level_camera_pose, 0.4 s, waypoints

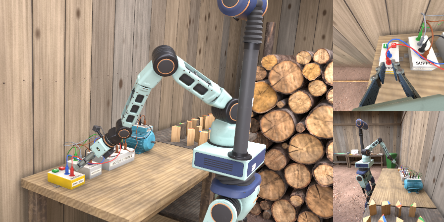R -347 545 1431, -69 70 21, 27 -3 96, 23. Base. Camera 646, 1 19 98, 100 -6 0
R413636608431570521527497596023 B500500500

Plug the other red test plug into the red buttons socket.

R428621601431570521527497596063
